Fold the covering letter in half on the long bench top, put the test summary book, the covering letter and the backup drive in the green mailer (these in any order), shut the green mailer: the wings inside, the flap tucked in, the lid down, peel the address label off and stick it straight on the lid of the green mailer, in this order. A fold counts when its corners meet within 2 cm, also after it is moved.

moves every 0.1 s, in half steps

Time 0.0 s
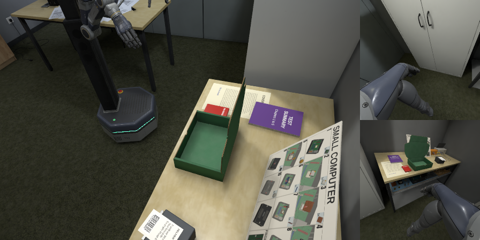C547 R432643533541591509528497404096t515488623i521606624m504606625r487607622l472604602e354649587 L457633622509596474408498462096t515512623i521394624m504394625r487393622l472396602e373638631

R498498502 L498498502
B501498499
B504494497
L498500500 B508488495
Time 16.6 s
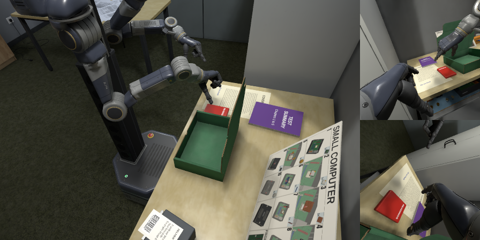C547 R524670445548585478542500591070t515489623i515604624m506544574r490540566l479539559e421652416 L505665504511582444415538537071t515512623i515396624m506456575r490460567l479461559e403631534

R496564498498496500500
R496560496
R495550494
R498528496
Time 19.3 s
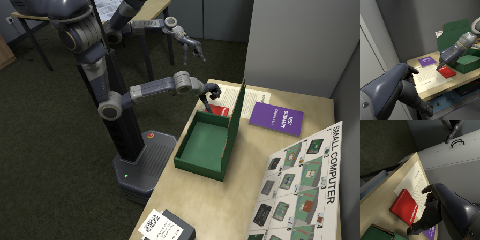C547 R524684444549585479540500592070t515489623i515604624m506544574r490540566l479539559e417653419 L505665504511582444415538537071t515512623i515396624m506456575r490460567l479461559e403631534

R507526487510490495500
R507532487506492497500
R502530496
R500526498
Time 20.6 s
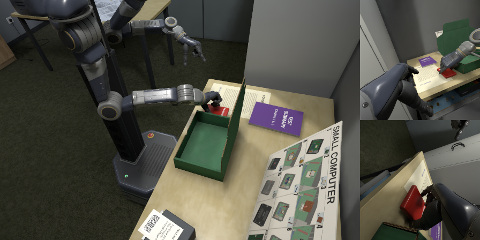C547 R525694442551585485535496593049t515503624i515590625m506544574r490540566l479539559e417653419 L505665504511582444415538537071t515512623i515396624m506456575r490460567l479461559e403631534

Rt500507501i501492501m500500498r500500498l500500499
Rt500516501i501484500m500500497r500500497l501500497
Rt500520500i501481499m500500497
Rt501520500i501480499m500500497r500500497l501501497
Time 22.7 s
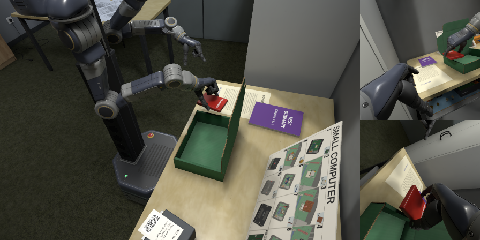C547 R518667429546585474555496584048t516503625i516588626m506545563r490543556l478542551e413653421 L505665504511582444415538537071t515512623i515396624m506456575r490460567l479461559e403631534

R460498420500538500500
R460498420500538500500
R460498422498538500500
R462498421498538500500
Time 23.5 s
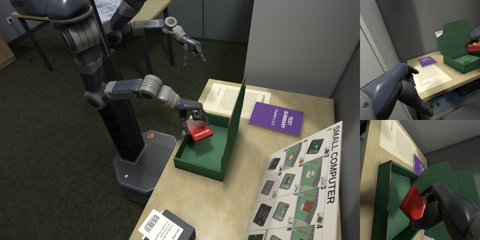C547 R501667393525585454591495541048t516503625i516588626m506545563r490543556l478542551e401651435 L505665504511582444415538537071t515512623i515396624m506456575r490460567l479461559e403631534

R462498421498538500500
R462498420500538500500
R462498420500536500500
R462498420498538500500
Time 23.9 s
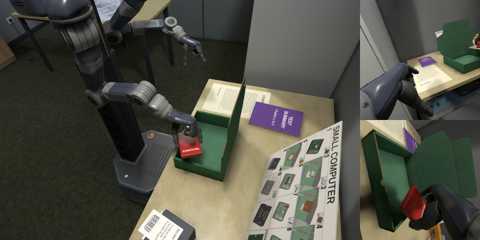C547 R493667377513585449598495517048t516503625i516588626m506545563r490543556l478542551e402651436 L505665504511582444415538537071t515512623i515396624m506456575r490460567l479461559e403631534

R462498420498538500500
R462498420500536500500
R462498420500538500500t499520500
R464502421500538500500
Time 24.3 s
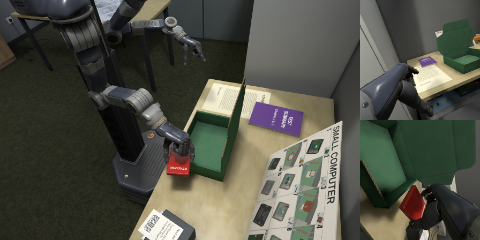C547 R484667360498585447599495490048t516503625i516588626m506545563r490543556l478542551e406652433 L505665504511582444415538537071t515512623i515396624m506456575r490460567l479461559e403631534

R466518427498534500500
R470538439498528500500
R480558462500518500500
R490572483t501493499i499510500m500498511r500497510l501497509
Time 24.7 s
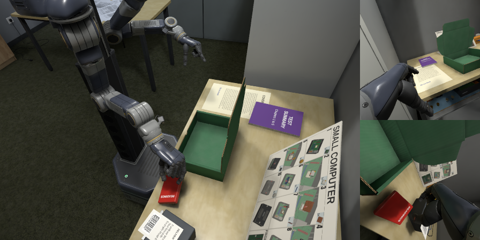C547 R477672345486585449594495466022t515520625i516570625m506545563r490543556l478542551e408653431 L505665504511582444415538537071t515512623i515396624m506456575r490460567l479461559e403631534

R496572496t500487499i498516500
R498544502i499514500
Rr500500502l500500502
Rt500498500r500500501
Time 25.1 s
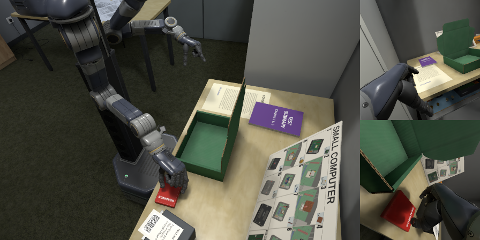C547 R476684344485585449594495465040t515509624i515585625m506543574r490540566l479539560e407652433 L505665504511582444415538537071t515512623i515396624m506456575r490460567l479461559e403631534

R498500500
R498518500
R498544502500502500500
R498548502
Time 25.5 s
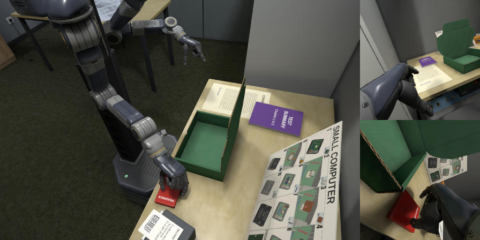C547 R476690344485585449593495465041t514508624i515585625m506543574r490540566l479539560e407652433 L505665504511582444415538537071t515512623i515396624m506456575r490460567l479461559e403631534

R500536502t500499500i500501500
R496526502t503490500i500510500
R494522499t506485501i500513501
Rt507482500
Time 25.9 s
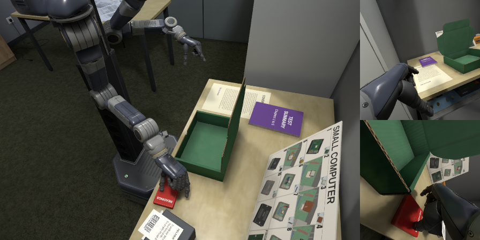C547 R477692344484584448593496465050t506503624i515594626m506543574r490540566l479539560e407652433 L505665505512582443415538537071t515512623i515396624m506456575r490460567l479461559e402631534

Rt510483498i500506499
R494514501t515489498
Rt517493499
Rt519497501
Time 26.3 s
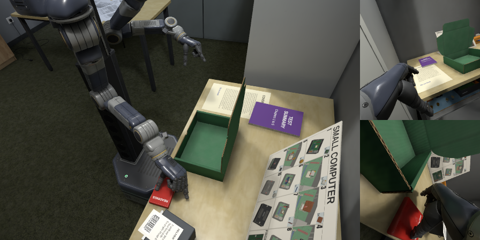C547 R476693343484584448594496465069t507486621i515596627m506543574r490540566l479539560e407652433 L505665504511582444415538537071t515512623i515396624m506456575r490460567l479461559e403631534

R496510502t520501502
R496494502t521504502
R496472504t520506503
R494450505t516507503
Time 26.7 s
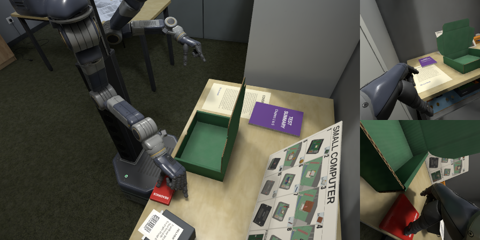C547 R476690344484584449594497465068t523487623i515596627m506543574r490540566l479539560e407652433 L505665504511582444415538537071t515512623i515396624m506456575r490460567l479461559e403631534

R490436505t505506502
R477426510t492504501
R463420516t490502501
R459426516t489501500
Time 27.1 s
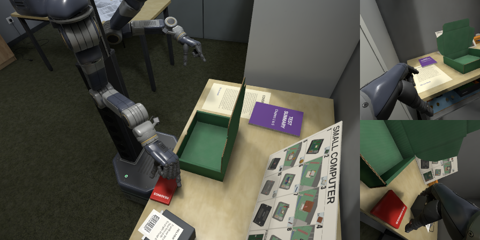C547 R471675346485585449593495465062t522493625i515596627m506543574r490540566l479539560e406652435 L505665504511582444415538537071t515512623i515396624m506456575r490460567l479461559e402631534

R467442513
R481466508
R492488501
Rt499500500
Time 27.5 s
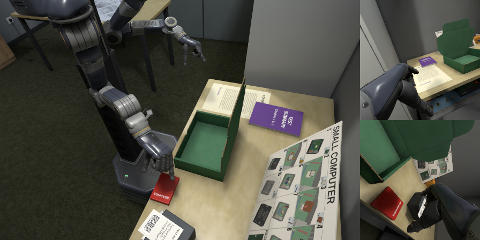C547 R467667348485585449593495465061t516493624i515596627m506543574r490540566l479539560e405652437 L505665504511582444415538537071t515512623i515396624m506456575r490460567l479461559e402631534

hold
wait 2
Rt501501500
Rt523514502i501510497m500501510r500500502
Rt551542492i505529488m498517538r499501521l500498508
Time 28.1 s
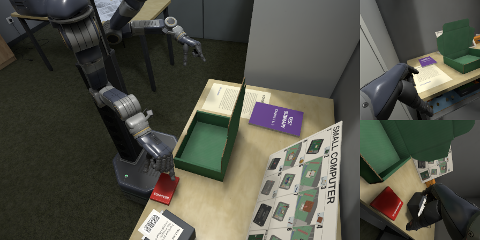C547 R467667348485585449593495465059t520496625i515597626m506543576r490540567l479539560e405652437 L505665504511582444415538537071t515512623i515396624m506456575r490460567l479461559e403631534

Rt557570474i508538479m497564550r495532550l495512534
Rt531585456i509537475m498598525r493585542l485551543
Rt494573456i507523481m500593490r493602508l481577521
Rt478545472i504510490l484568495
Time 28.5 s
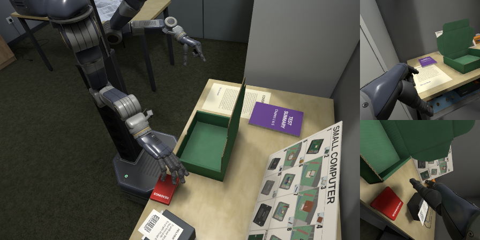C547 R467667348485585449593495465035t570592581i525641601m504644612r483629611l462598602e405652437 L505665504511582444415538537071t515512623i515396624m506456575r490460567l479461559e403631534

Rt486516491i502503496m501511492r500522488l493531488
Rt495501503i502498502m501484511l499508494
Rt494491512i502487511m501432520r502464519l502489507
Rt486485516i502474519m501399486r505416504l510451511
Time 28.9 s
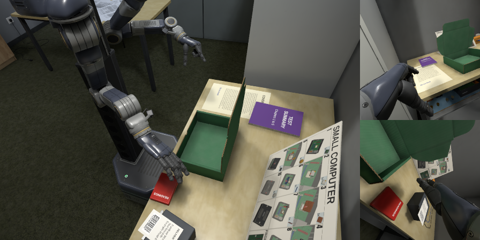C547 R467667348485585449593495465019t559598581i528638603m505626621r483630610l460613594e405652437 L505665504511582444415538537071t515512623i515396624m506456575r490460567l479461559e403631534

Rt476481513i502478515m501412451r507405461l517424485
Rt478487507i501486509m501457440r506435442l515437458
Rt483495501r503480454l511472454
Rt491494497i499493503l504496476
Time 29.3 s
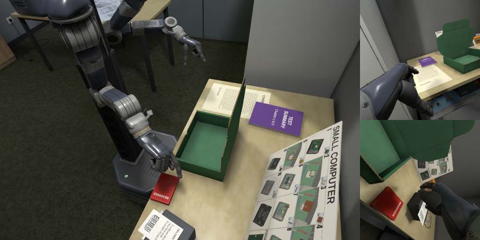C547 R467667348485585449593495465000t532584596i529615619m506540566r491536564l478537560e405652437 L505665504511582444415538537071t515512623i515396624m506456575r490460567l479461559e403631534

Rt501493497m500500496r500500494l501500494
R505498506502500498500t501498499r499501495l501500496
R522494520506502495500t500497500
R544490538512502495500r500501499l500500498
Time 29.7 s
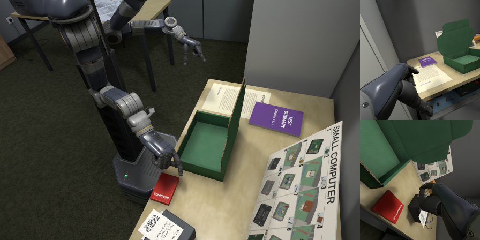C547 R470666350486586451593494464000t533580594i528610621m506540564r490537559l478537555e405652436 L505665504511582444415538537071t515512623i515396624m506456575r490460567l479461559e403631534

R564488554517504492500r500501500l500500499
R575486563521506490500
R579486568523506488500
R578486570521504488500
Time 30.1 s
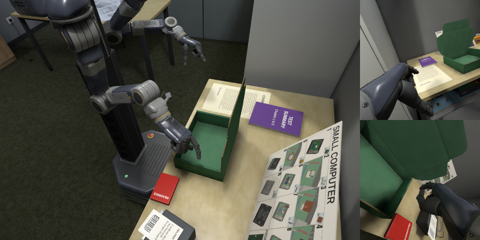C547 R485664363491593464591493460000t533578594i528610621m506540564r490538559l478537555e409653428 L505665504511582444415538537071t515512623i515396624m506456575r490460567l479461559e403631534

R576488573519502490500
R574490575517500492500
R570492579515496492500
R565498586512490495500
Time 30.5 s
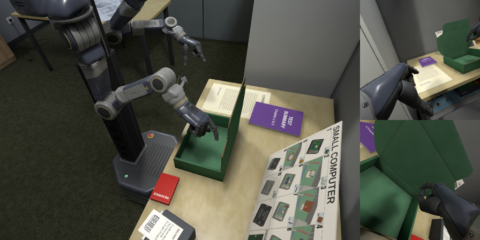C547 R502662379497597476591493459000t533578594i528610621m506540564r490538559l478537554e415653420 L505665504511582444415538537071t515512623i515396624m506456575r490460567l479461559e402631534

R558502591508486499500
R554506593504484502500
R550508595502482502500
R546512598502480502500
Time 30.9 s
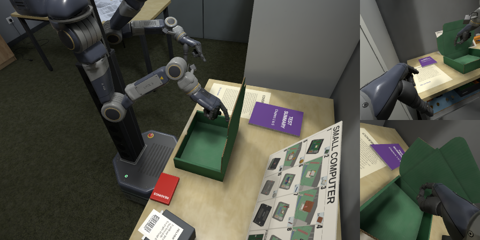C547 R515664402499598479596495472000t533578594i528610621m506540564r490538559l478537554e422652415 L505665504511582444415538537071t515512623i515396624m506456575r490460567l479461559e402631534

R542514598502480500500e534494482
R540520598504482500500e533492487
R536526595506486497500e530492497
R532530597509490493500
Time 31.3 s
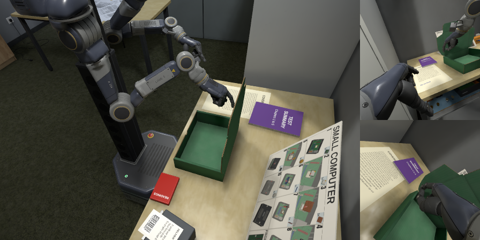C547 R525669424502598482598495483000t533578594i528610621m506540564r490538559l478537554e430651413 L505665504511582444415538537071t515512623i515396624m506456575r490460567l479461559e402631534

R528536596511496491500
R524542594515500488500
R520546592517502488500
R517548591519504486500
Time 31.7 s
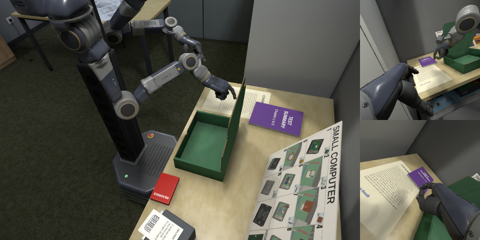C547 R530678445509599493598489482000t533578594i528610621m506540564r490538559l478537554e433650415 L505665504511582444415538537071t515512623i515396624m506456575r490460567l479461559e403631534

R517548589519504486500
R517546583517504488500
R513536565513504489500
R507524546509502491500
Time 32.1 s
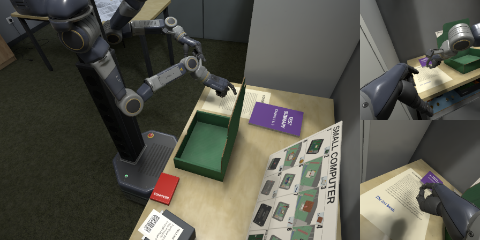C547 R534688461518598503596483478000t533578594i528610621m506540564r490538559l478537554e436650418 L505665504511582444415538537071t515512623i515396624m506456575r490460567l479461559e403631534

R502510522
hold
R498498498502500500500
hold
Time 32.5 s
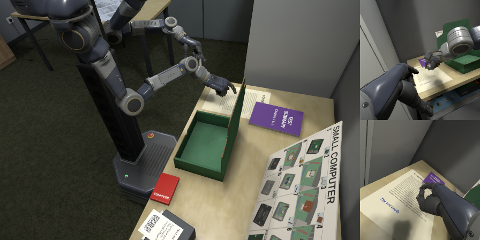C547 R535688463519598505596483477000t533578594i528610621m506540564r490538559l478537554e437649419 L505665504511582444415538537071t515512623i515396624m506456575r490460567l479461559e403631534

hold
hold
R490510481
R482520462
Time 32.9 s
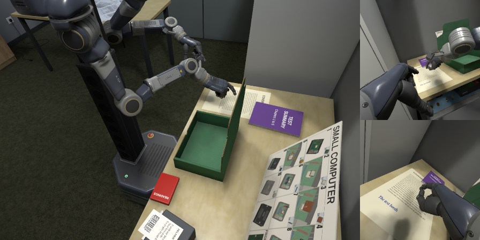C547 R534689461519598505596483477000t533578594i528610621m506540564r490538559l478537554e435650418 L505665504511582444415538537071t515512623i515396624m506456575r490460567l479461559e403631534

R477526454500502500500
R477528456
R485528471
R493526487
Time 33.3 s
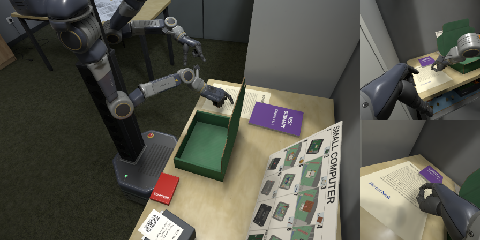C547 R530696453519598505596483477000t533578594i528610621m506540564r490538559l478537554e426652418 L505665504511582444415538537071t515512623i515396624m506456575r490460567l479461559e403631534

R498526496
R496526500
R481516506
R463508514
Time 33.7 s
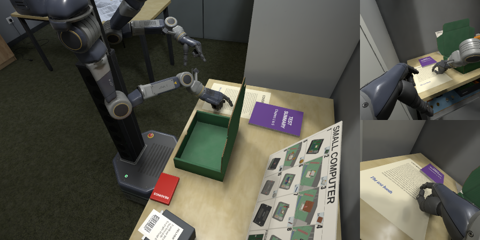C547 R529700453519598504596482477000t533578594i529613620m506540564r490538559l478537554e424652418 L505665504511582444415538537071t515512623i515396624m506456575r490460567l479461559e403631534

R456504519i500498501
R452502519i501497502
R452502519
R454502519i500495503
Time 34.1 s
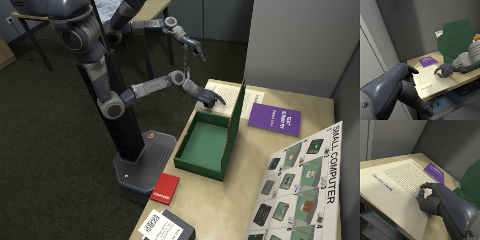C547 R519700457519598504595482476000t533578594i530616619m506540564r490538559l478537554e417653420 L505665504511582444415538537071t515512623i515396624m506456575r490460567l479461559e403631534

R456502519i500493503
R458502518
R471504511i499493503
Ri499493503
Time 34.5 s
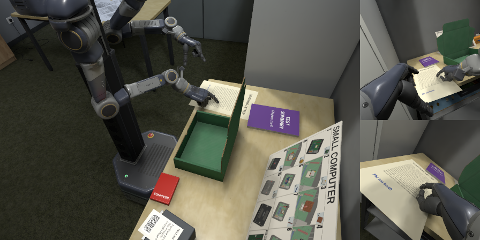C547 R513700460520598504595482477000t533578594i530614620m506540564r490538559l478537554e410653421 L505665504511582444415538537071t515512623i515396624m506456575r490460567l479461559e403631534

R496504500i499492503
hold
R494504501i499491503
R486504503i498490503
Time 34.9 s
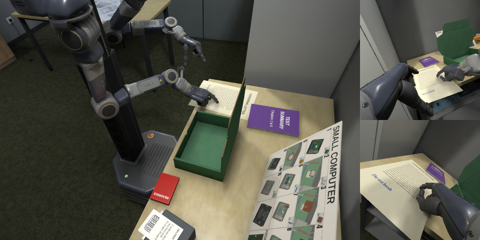C547 R512699460520598504595481477000t533578594i530612621m506540564r490538559l478537554e410653421 L505665504511582444415538537071t515512623i515396624m506456575r490460567l479461559e403631534

R479504508i498490503
R475506509i498489503
R477506508
R484506506
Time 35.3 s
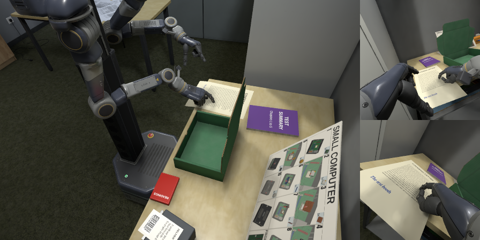C547 R509699461520598504595481476000t533578594i528609621m506540564r490538559l478537554e407653421 L505665504511582444415538537071t515512623i515396624m506456575r490460567l479461559e403631534

hold
Ri499491503
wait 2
R496490500i500493502
R500472498
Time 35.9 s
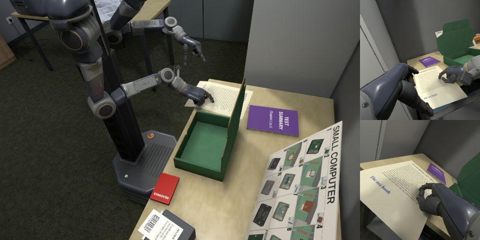C547 R508698461520598504595482476000t533578594i528605623m506540564r490538559l478537554e407653421 L505665504511582444415538537071t515512623i515396624m506456575r490460567l479461559e403631534

R521470486i500498501
R545478471i501506499 L498502496t500496501i500504501
R564490459i501507498 L494520483498502496500t500488501i500512501
R575496452i500506498 L491540467497502492500i500512500
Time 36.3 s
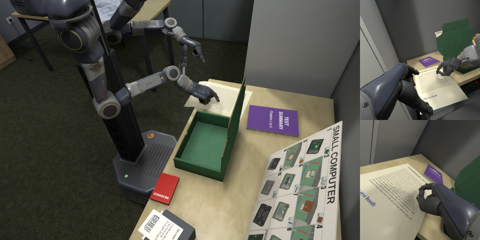C547 R517694456519598504596483477000t533578594i529607623m506540564r490538559l478537554e414653420 L504667503512581443416539538063t515508624i515402626m506456575r490460567l479461559e402631534

R579498450 L485560451495504490500t500487500i500508499
R577498450 L480572442495506488500t500497501i500498500
R566500457e556492480 L482574444495504486500t500490501i500506501m500500498r500499498l500499499
R553504466 L487570451495504488500t500498500i500503500m500500499r500500499l500499500
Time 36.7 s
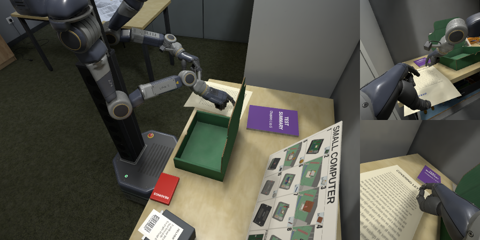C547 R533694446518598505596483477000t533578594i528609622m506540564r490538559l478537554e427652417 L501682491517578440421547538050t515497625i515408626m506456574r490460566l479461559e401631530

R532512479 L494564464495502490500t500493500i500508500m500500499r500500499l500500499
R513520491 L502556480497502490500t500495500i500505500m500500497r500500497l500500497
R502526498 L507552489497502492500t500500499i500499500m500500501r500500501l500500501
R500524500 L511548493497500492500
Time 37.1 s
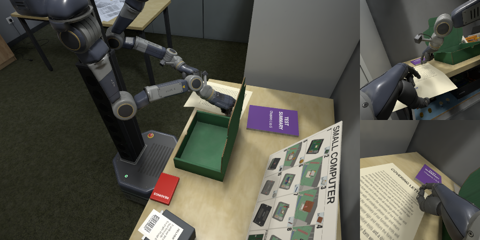C547 R538697443518598505596483477000t533578594i528609622m506540564r490538559l478537554e431651416 L502693486521575437424553538039t515490625i515416626m506456572r490460564l479461557e406636526

R498514500 L519532490497500494500r500500502l500500502
R496508500i500499500 L525514487
L527502487502500504500
L523498488505500510500
